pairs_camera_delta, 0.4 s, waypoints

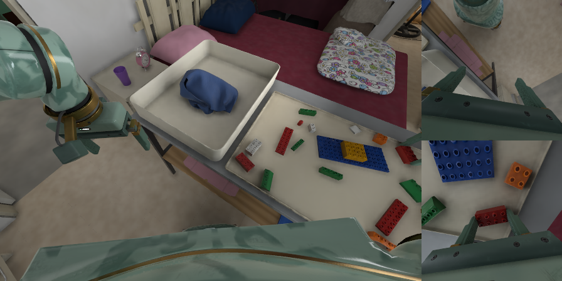R 703 45 534, 0 52 86, 11 -85 51, 63. L -213 14 359, 0 51 86, -100 7 -4, 110. Base. Camera 511, 0 -51 -86

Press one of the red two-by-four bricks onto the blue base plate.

R: position x=-5 y=-13 z=-22 grip=-9 | L: position x=-1 y=-1 z=+0 | base forward=+0 left=+0 turn_left=+0.0
